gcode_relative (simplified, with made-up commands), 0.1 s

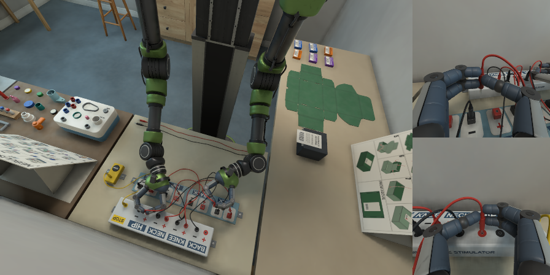R 598 -79 82, 99 -1 -11, 0 -100 10, 3, tips 0 -9 129, 12 10 130, -12 11 131. L 510 150 124, 98 -19 2, -19 -98 -6, 0, tips 0 8 126, 12 -8 130, -12 -9 130. Base. Camera 664 124 810, -52 -10 -85, -28 96 6

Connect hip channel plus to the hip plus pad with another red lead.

T1 G91 G1 X-0.5 Y-0.1 Z-1.7 A0.0 B0.0 C0.0 S0.0
